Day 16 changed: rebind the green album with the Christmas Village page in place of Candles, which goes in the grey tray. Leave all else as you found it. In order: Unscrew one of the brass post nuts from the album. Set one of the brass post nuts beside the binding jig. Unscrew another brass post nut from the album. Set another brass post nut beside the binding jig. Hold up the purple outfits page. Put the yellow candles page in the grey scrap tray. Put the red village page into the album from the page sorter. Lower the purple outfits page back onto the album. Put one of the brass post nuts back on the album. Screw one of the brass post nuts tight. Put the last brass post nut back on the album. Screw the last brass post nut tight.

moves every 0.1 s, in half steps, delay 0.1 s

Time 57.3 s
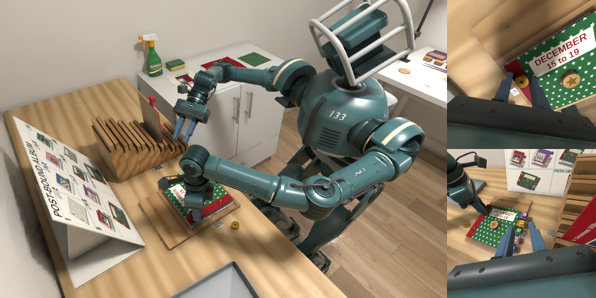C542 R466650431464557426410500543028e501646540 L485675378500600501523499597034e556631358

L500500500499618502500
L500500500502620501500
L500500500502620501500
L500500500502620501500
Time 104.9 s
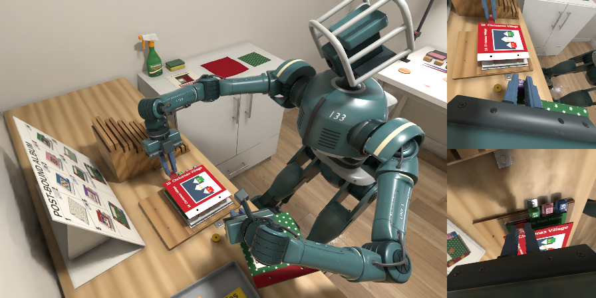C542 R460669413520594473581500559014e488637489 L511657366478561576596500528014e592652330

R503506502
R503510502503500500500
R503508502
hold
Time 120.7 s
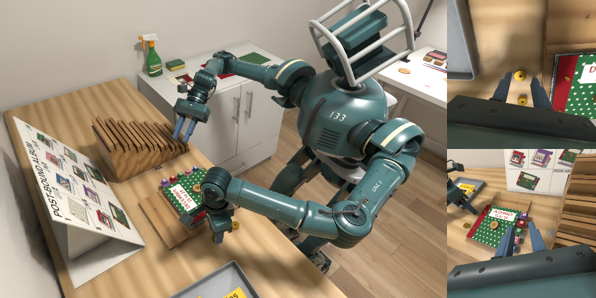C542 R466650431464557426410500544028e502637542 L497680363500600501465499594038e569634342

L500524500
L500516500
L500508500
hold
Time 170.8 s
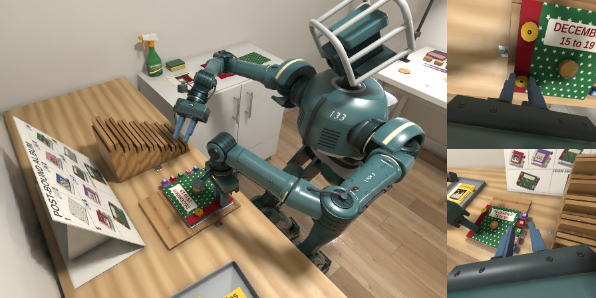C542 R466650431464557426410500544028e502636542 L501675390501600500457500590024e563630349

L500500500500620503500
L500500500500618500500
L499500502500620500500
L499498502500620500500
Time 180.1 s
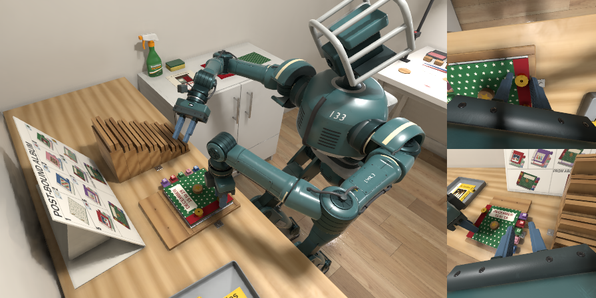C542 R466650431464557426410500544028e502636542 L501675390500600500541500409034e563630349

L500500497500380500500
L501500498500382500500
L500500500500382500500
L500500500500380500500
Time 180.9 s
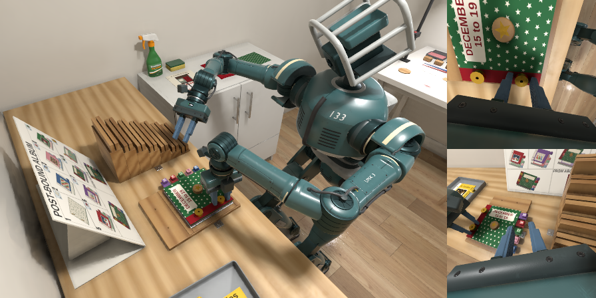C542 R466650431464557426410500544028e502636542 L501675389500600500583500556034e563630348

L500500500500382500500
L500500500500382500500
L500500500500380500500
L500500500498380499500
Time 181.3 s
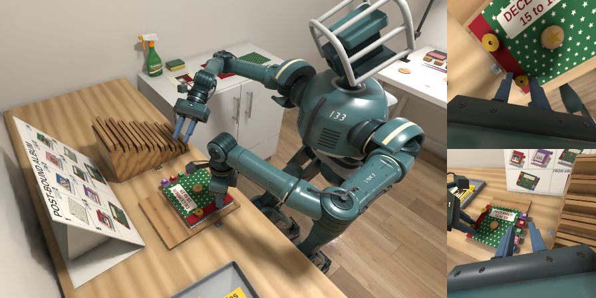C542 R466650431464557426410500544028e502636542 L501675389500600500509500600034e563630348

L500500500498380499500
L500500500500380500500
L500500500500382500500
L500500500500382500500
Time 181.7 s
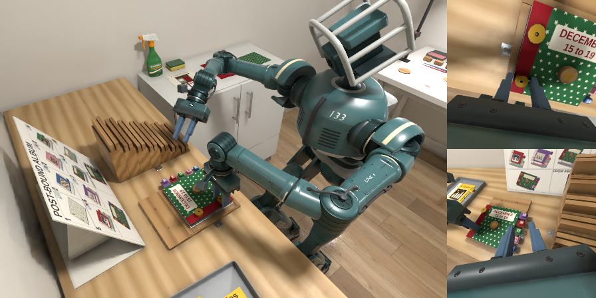C542 R466650431464557426410500544028e502636542 L501675389500600500429500570034e563630349

L500500500500380500500
L500500500500380500500
L500500500501380498500
L500500500501388498487
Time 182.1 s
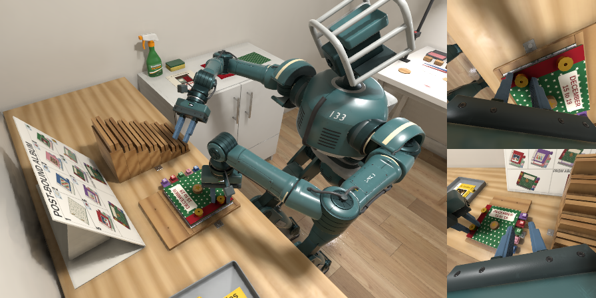C542 R466650431464557426410500544028e502636542 L501675389500600500400500490034e563630348

L500500500500428500500
L500500500500472500500
L500500500500494500500
hold
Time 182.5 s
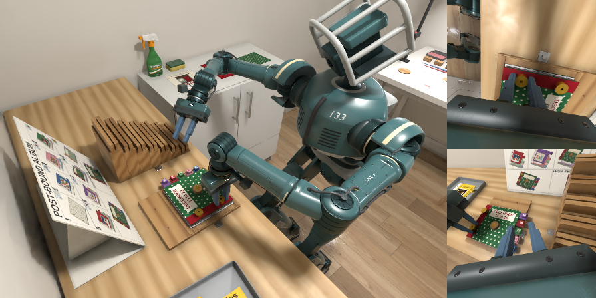C542 R466650431464557426410500544028e502636542 L501675390500600500420500440024e563630349

L500500500500500500495
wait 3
L500500500500550500500
L500500500500598500500
L500500500500618500500
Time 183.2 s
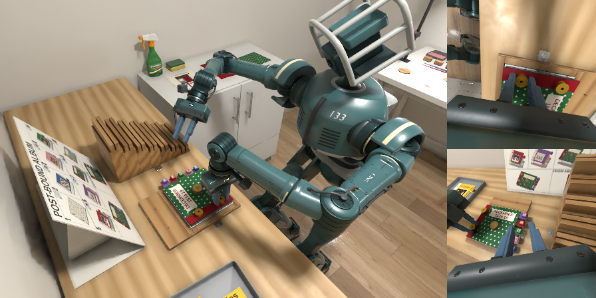C542 R466650431464557426410500544028e502636542 L501675390500600500413500451024e563630349

L500500500500618500500
L500500500500620500500
L500500500500620500500
L500500500502620501500
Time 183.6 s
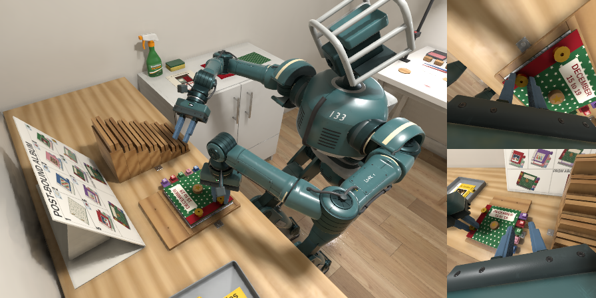C542 R466650431464557426410500544028e502636542 L501675389500600500406500535024e563630349

L500500500502618501500
L500500500502620501500
L500500500499620502500
L500500500499620502500
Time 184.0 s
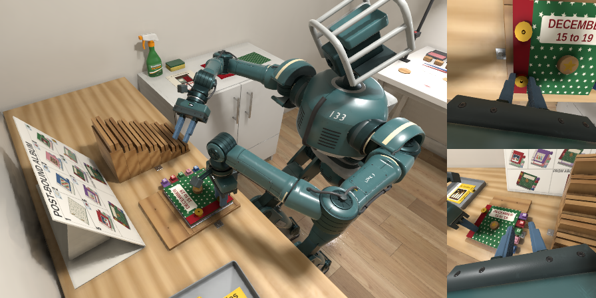C542 R466650431464557426410500544028e502636542 L501675390500600500467500594024e563630349

L500500500500620500500
L500500500500620500500
L500500500500618500500
L500500500500618500500
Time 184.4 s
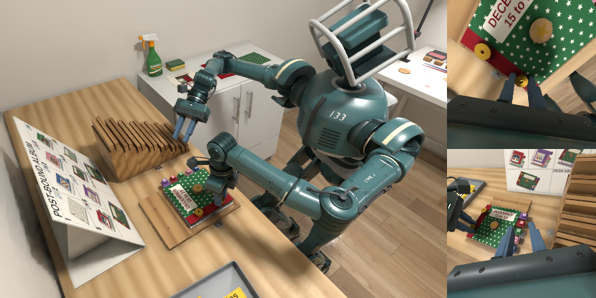C542 R466650431464557426410500544028e502636542 L501675390500600500552500585024e563630349

L500500500500620500500
L500500500500620500500
L500500500500620500500
L500500500500620500500
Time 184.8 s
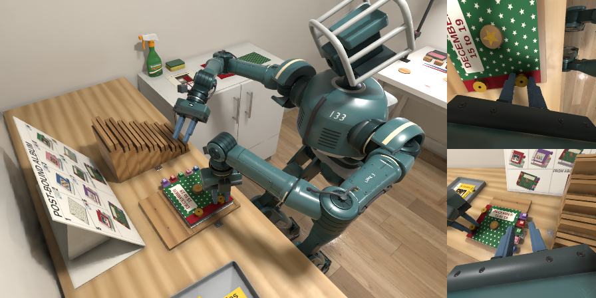C542 R466650431464557426410500544028e502636542 L501676390500600500599500515024e563630349

L500500500500620500500
L500500500500620500500
L500500500500620500500
L500500500500620500500
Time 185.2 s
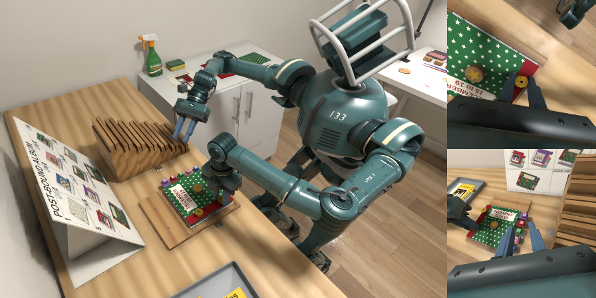C542 R466650431464557426410500544028e502636542 L501676390500600500574500433024e563630349

L500500500500620500500
L500500500500620500500
L500500500500612500510
L500500500500572500509
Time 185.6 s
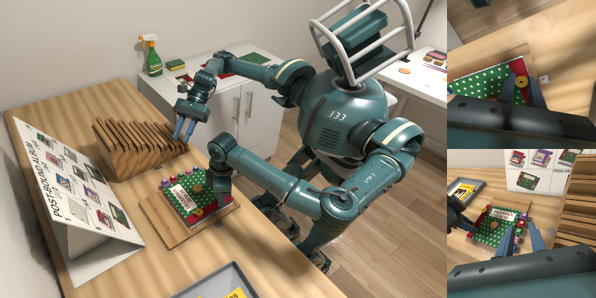C542 R466650431464557426410500544028e502636542 L501676390500600500496500400024e563630349

L500500500500530500500
hold
hold
hold
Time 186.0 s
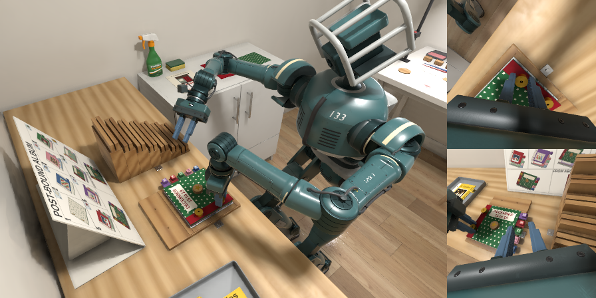C542 R466650431464557426410500544028e502636542 L501676390500600500464500407025e563630349

hold
hold
hold
L500500500500452500500
L500500500500402500500
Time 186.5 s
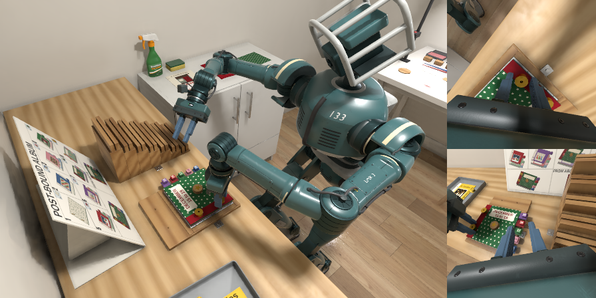C542 R466650431464557426410500544028e502636542 L501676390500600500467500405033e563630349

L500500500500382500500
L500500500500380500500
L500498500500380500500
L500498500500382500500
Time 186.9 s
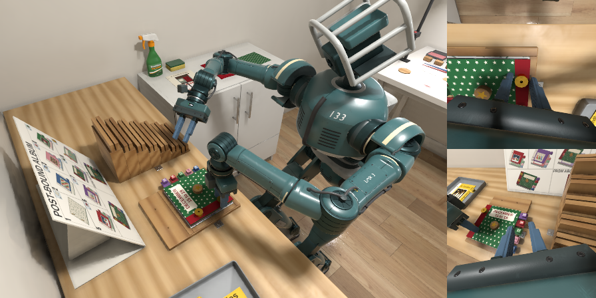C542 R466650431464557426410500544028e502636542 L501676390500600499550500414033e563630349

L500500500500382500500
L500500500500382500500
L500500500500382500500
L500500500500380500500
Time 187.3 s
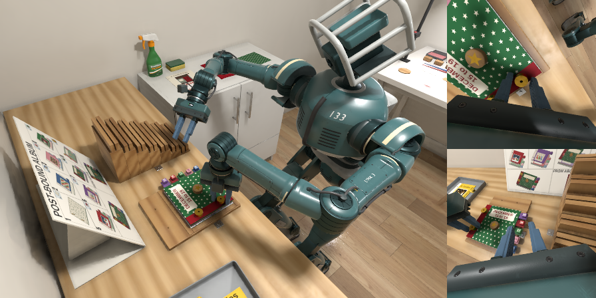C542 R466650431464557426410500544028e502636542 L501675390500600499599500483033e563630349

L500500500500382500500
L500500500500382500500
L500500500500380500500
L500500500500380500500
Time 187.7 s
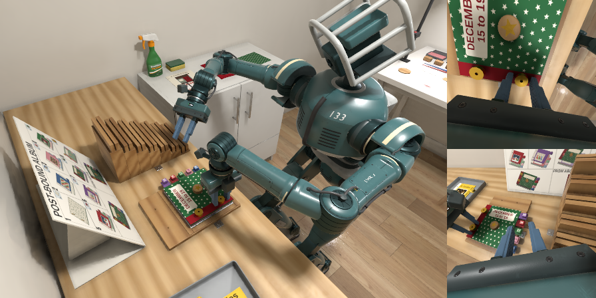C542 R466650431464557426410500544028e502636542 L501675390500600500576500565033e563630349

L500500500500380500500
L500500500500382500500
L500500500500380500500
L500500500500380500500
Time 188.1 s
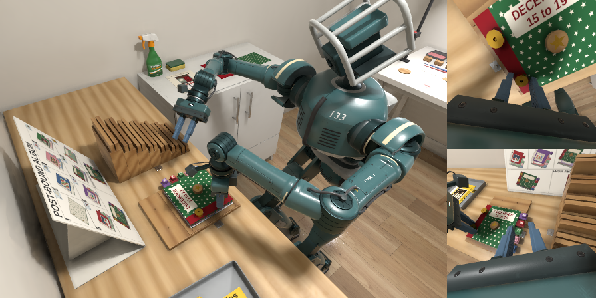C542 R466650431464557426410500544028e502636542 L501675390500600500499500600033e563630349

L500500500500380500500
L500500500500382500500
L500500500500382500500
L500500500498380499500
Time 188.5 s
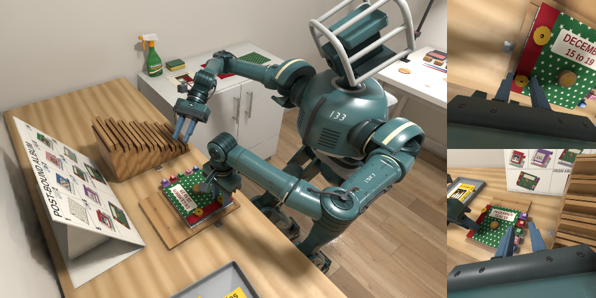C542 R466650431464557426410500544028e502636542 L501675390500600500422500563033e563630348

L500500500498380499500
L500500500500382500500
L500500500500382500500
L500500500501388498483
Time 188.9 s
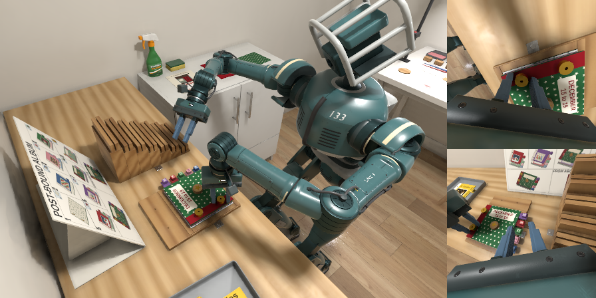C542 R466650431464557426410500544028e502636542 L501675390500600500402500480033e563630349

L500500500501426498500
L500500500500472500500
hold
hold
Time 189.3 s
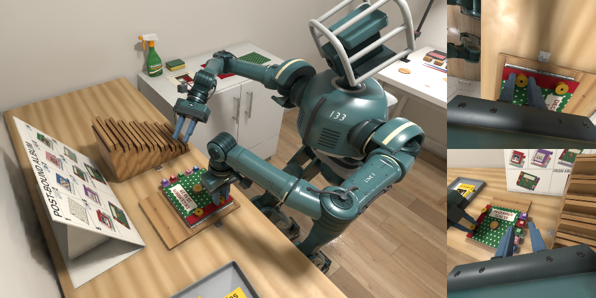C542 R466650431464557426410500544028e502636542 L501675390500600500420500440024e563630349

L500500500500548500500
L500500500500598500490
L500500500500620500500
L500500500500620500500
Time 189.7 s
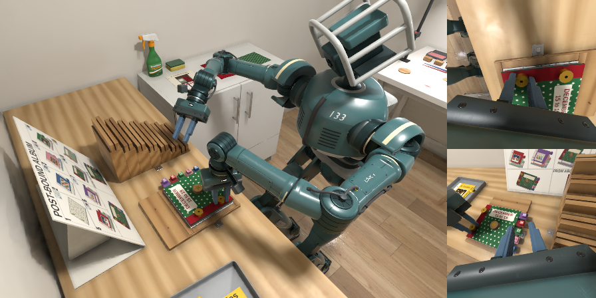C542 R466650431464557426410500544028e502636542 L501675390500600500402500481023e563630349

L500500500500620500500
L500500500502620501500
L500500500502620501500
L500500500500618500500
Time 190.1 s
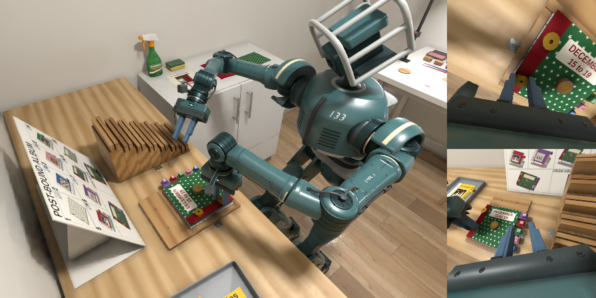C542 R466650431464557426410500544028e502636542 L501675390500600500423500564023e563630349

L500500500500620500500
L500500500500620500500
L500500500502620501500
L500500500502620501500
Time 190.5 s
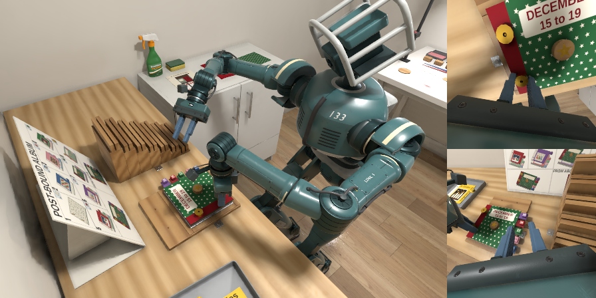C542 R466650431464557426410500544028e502636542 L501675390500600500500500600023e563630349

L500500500502620501500
L500500500500620500500
L500500500500620500500
L500500500500622500500
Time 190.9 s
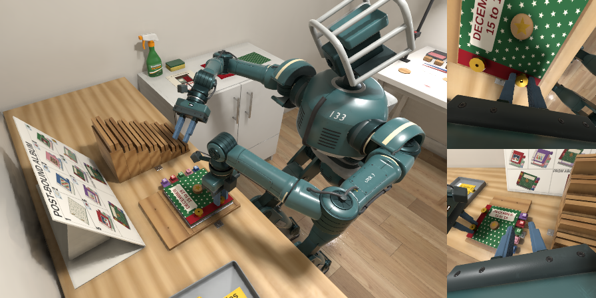C542 R466650431464557426410500544028e502636542 L501675390500600500577500564023e563630349

L500500500502620501500
L500500500500620500500
L500500500500622500500
L500500500500614500500
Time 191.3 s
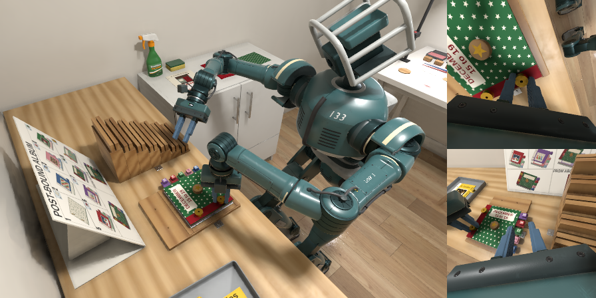C542 R466650431464557426410500544028e502636542 L501676390500600500598500481023e563630349

L500500500500588500500
L500500500500558500500
L500500500500544500500
L500500500500492500500
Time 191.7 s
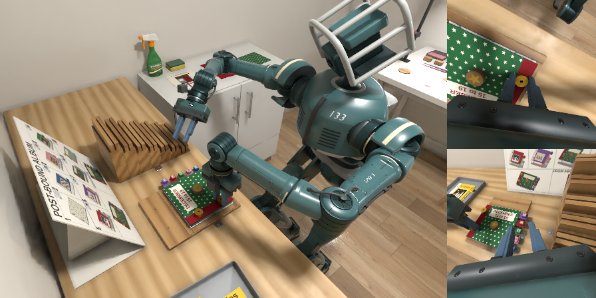C542 R466650431464557426410500544028e502636542 L501676390500600500572500431023e563630349

L500500500500474500500
hold
hold
hold
L500500500500498500513
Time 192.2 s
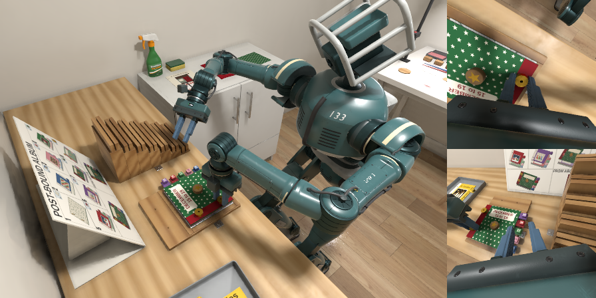C542 R466650431464557426410500544028e502636542 L501676390500600500577500436023e563630349

hold
hold
hold
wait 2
L500476500
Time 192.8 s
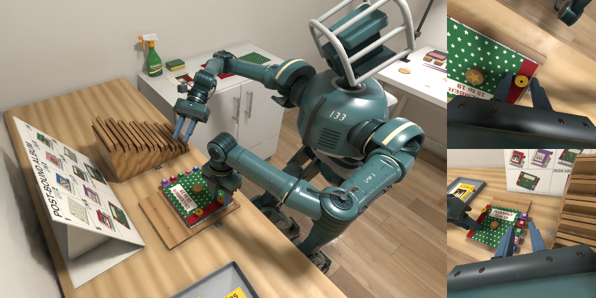C542 R466650431464557426410500544028e502636542 L501676390500600500577500437036e563630349

L501454498500492503504
L501448496497464513500
L503458492497434523500
L504466491501418531500
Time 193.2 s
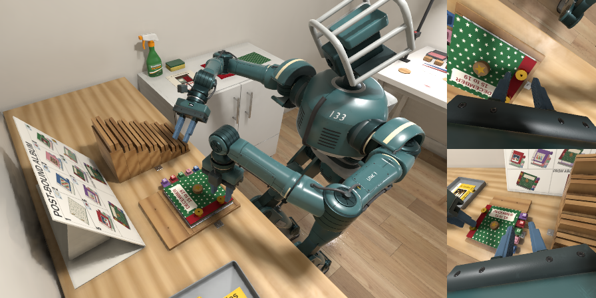C542 R466650431464557426410500544028e502636542 L501668389496600499584503446040e564626348

L504474488506412535500
L504476488512412537500
L506476489518412539500
L504474491522414540500
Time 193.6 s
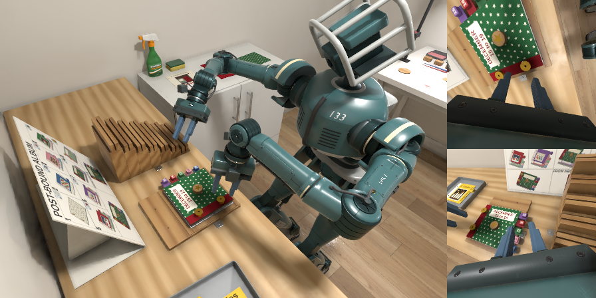C542 R466650431464557426410500544028e502636542 L502662387474596493596527505040e571624341

L504474491530416540500
L506474489534420541500
L506474489538422542500
L506474489546426542500
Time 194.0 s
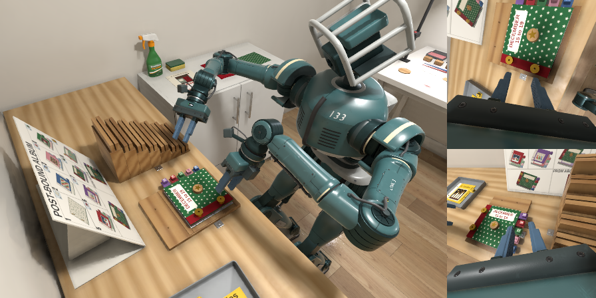C542 R466650431464557426410500544028e502636542 L503656385451587489563544563040e578626336

L506474489550428543500
L506474489553432543500
L504474491553440543500
L506480492544454534500
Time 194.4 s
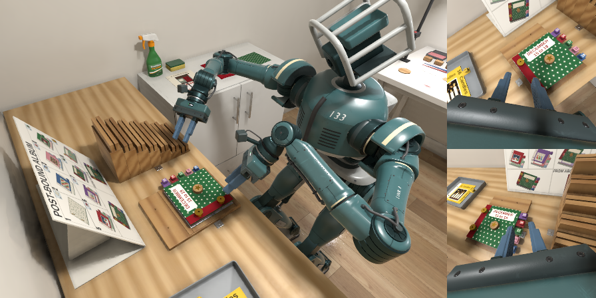C542 R466650431464557426410500544028e502636542 L504651383432572486508526596040e584632331

L505486494533468526500
L501492498517484513500
hold
L500500500
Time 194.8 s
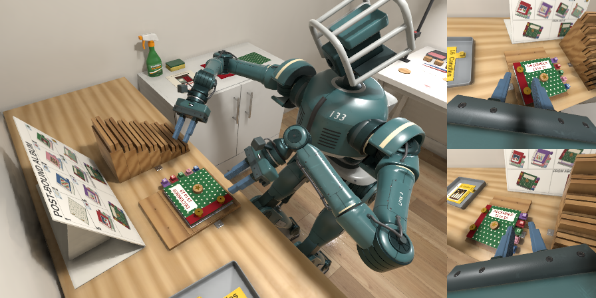C542 R466650431464557426410500544028e502636542 L505647382423562485481500598040e586637330

L500500500500500500500
hold
L500500500
hold
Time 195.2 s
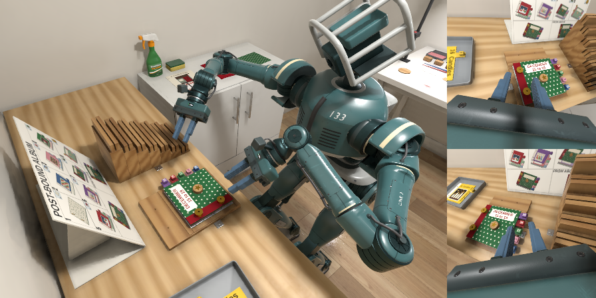C542 R466650431464557426410500544028e502636542 L505647382423561485480500598040e586637330

hold
hold
hold
hold
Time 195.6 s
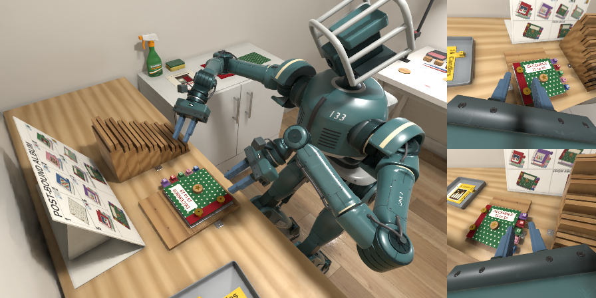C542 R466650431464557426410500544028e502636542 L505647382423561485481500598040e586637330

done
